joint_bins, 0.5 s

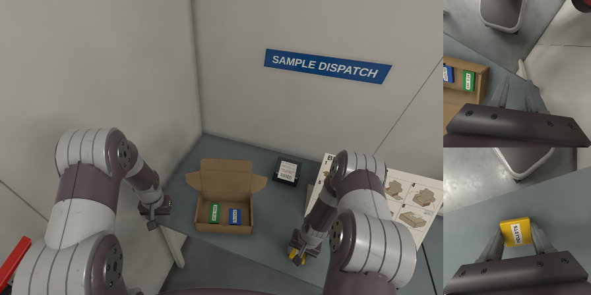R joints 17 44 37 102 -2 -4 10, 339 -274 27, 0 0 -100, 42 91 0, 55. L joints 8 15 44 100 1 21 -6, 384 233 163, 0 -1 -100, -6 100 -1, 34. Torso joints 778. Base. Camera 26 2 878, 72 3 -70, 4 -100 0

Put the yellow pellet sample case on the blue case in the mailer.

75 92 122 126 134 172 148 140 128 131 123 131 128 127 129 93 128 128 128 128
